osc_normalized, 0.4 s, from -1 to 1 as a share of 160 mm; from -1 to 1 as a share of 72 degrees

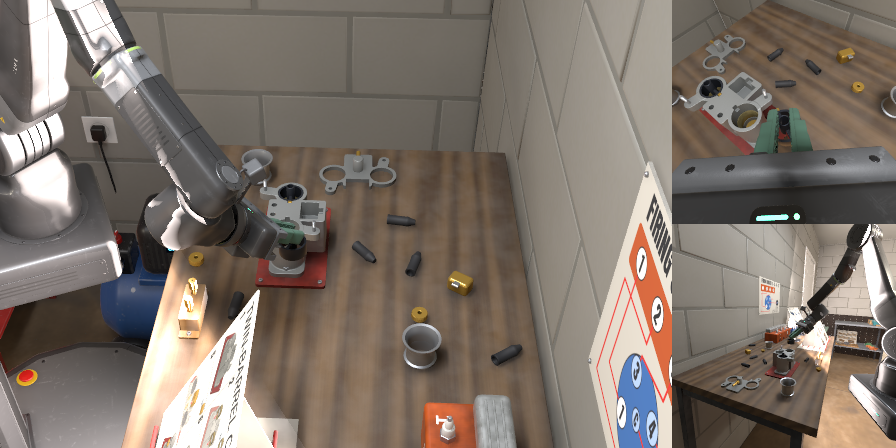R 415 -329 141, 75 25 -61, 31 -95 0, 12. Base. Camera 116 -1260 1028, 28 69 -67, 93 -37 0

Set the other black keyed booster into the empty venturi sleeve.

[0.068, 0.332, -0.008, 0.003, -0.003, 0.242, 1.00, 0.000, 0.000, 0.000]
